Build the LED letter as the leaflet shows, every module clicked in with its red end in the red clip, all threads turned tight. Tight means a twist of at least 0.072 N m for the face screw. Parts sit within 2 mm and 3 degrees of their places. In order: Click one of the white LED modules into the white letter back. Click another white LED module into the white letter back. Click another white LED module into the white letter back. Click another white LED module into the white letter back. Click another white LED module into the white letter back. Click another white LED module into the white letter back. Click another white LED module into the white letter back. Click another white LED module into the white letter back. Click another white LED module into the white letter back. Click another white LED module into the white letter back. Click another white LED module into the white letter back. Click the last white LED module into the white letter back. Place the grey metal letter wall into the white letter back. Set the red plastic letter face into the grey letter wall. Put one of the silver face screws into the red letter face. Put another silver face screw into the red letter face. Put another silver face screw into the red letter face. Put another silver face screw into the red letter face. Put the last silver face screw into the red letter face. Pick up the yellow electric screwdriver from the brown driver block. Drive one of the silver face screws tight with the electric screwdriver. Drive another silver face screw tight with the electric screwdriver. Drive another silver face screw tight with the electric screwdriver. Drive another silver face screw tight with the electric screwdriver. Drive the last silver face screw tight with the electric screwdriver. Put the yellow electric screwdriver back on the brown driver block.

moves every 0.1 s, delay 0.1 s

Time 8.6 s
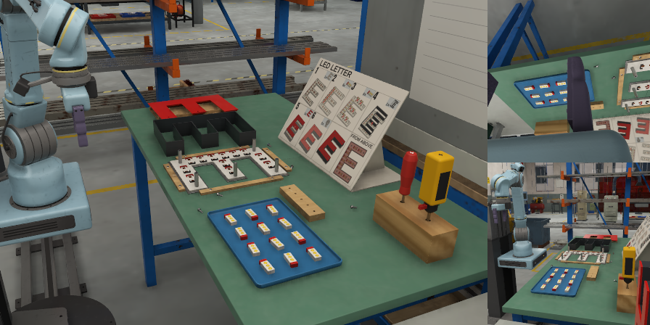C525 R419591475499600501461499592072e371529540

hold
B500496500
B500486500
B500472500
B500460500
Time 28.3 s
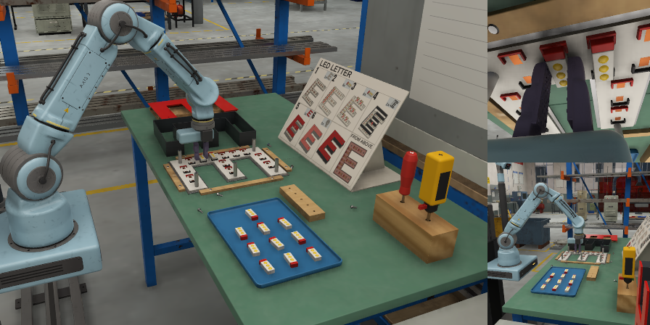C525 R472656583499600500592501539018e422549550

hold
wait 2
R500486500
R501471499500500500506
R503459494
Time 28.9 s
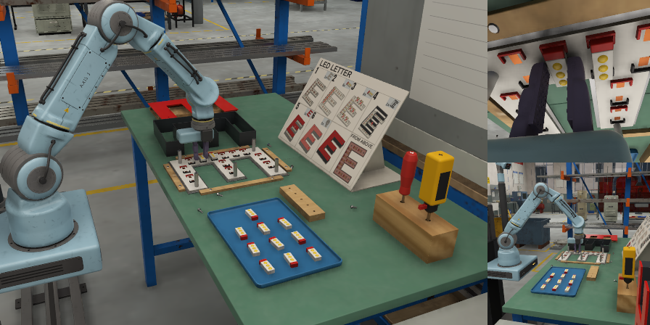C525 R472649583499600500592501539019e420546548

R507458487
R513472472
R520489458
R523500450
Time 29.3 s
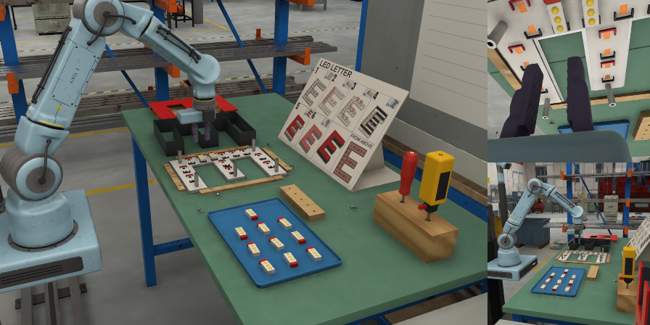C525 R476637575499600500592501539024e417541539

R523502450
R522502452500499500500
R523503451
R523503449
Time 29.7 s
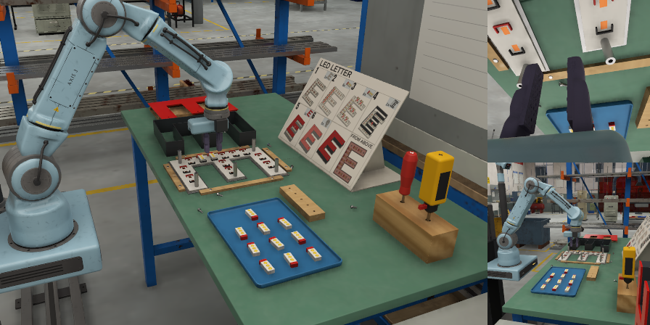C525 R486638553499600500592501540024e422541531

R523502450499500499500
R523502451
R523503451500499499500
R523503451
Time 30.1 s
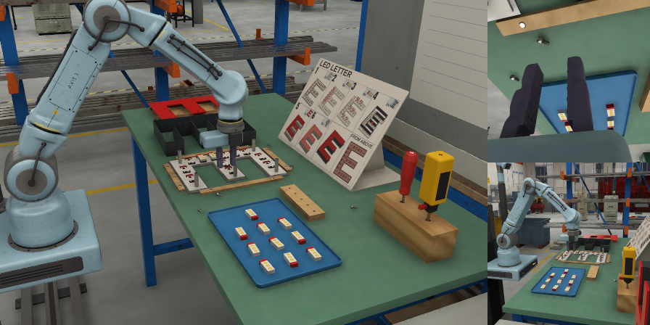C525 R496639531500600500592500540024e429543523

R522503451
R522506452e519511477
R521510456e520512478
R514517469
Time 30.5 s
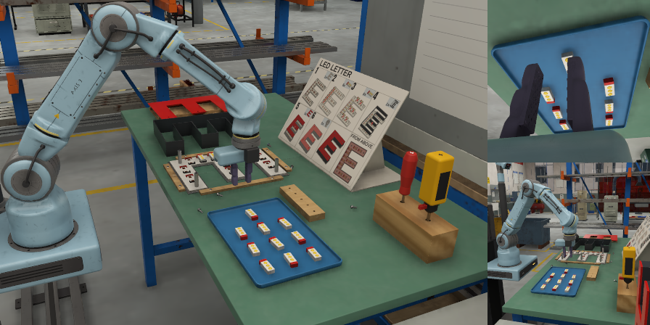C525 R505641511500600501591500541024e437548514

R507521484499499500500
R503514495
hold
R500500500
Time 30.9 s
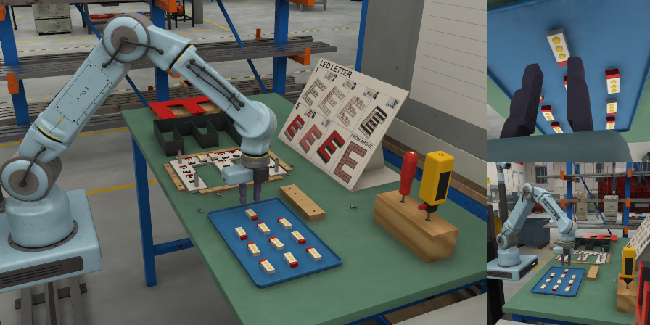C525 R509648504500600500591500542024e441551512

hold
R500502500
R500510498500499500500
R501519496500497500500
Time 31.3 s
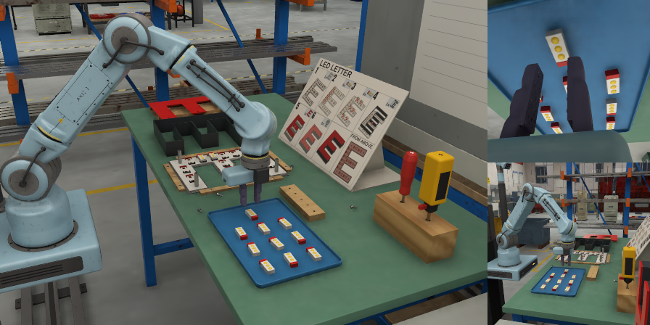C525 R509649504500600500591500542024e442551512

R501520497500497500500
R500515499
R499509500
R498503499
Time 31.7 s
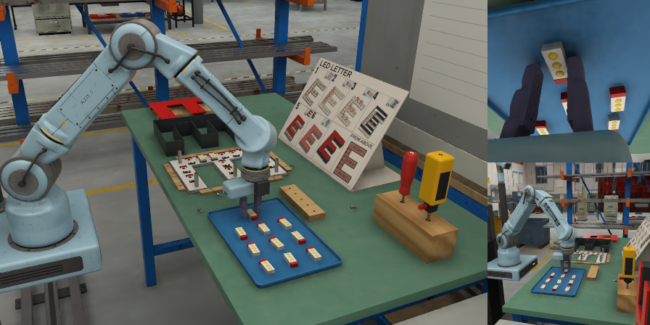C525 R509656503500600500589500545024e445554511

hold
hold
hold
R500500500500500500475
hold
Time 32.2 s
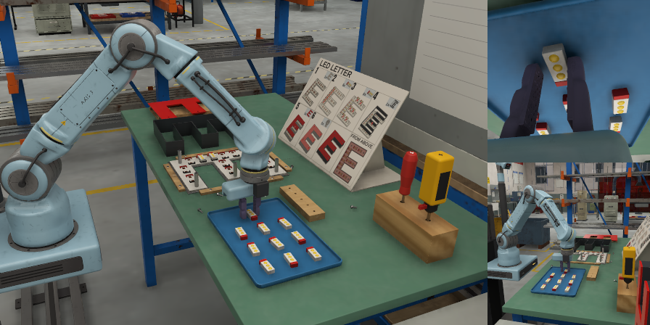C525 R508656503500600500589500545024e444554511

hold
hold
hold
hold
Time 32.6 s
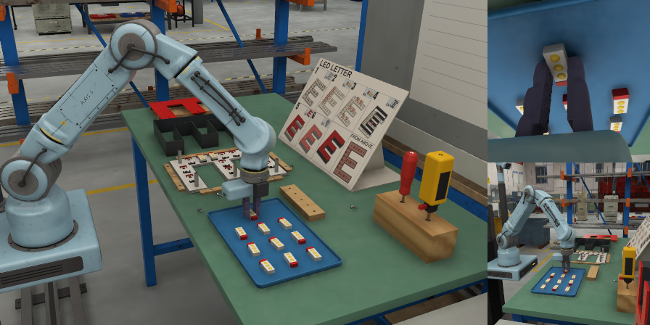C525 R508656503500600500589500545014e444554511

hold
hold
R500486500
R499471501500498500500
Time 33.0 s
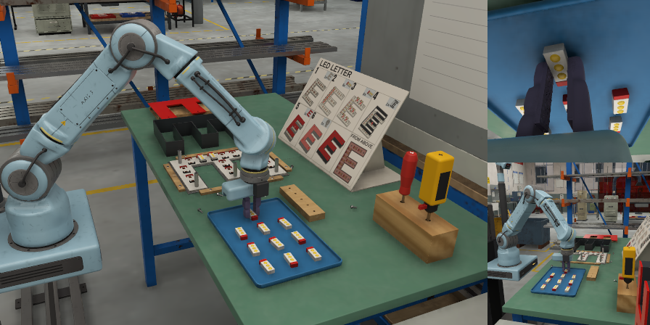C525 R508654503500600500589500545014e443553511

R493462509500489500500
R487463519500478500500
R481474530500467500500
R477487537500458500500
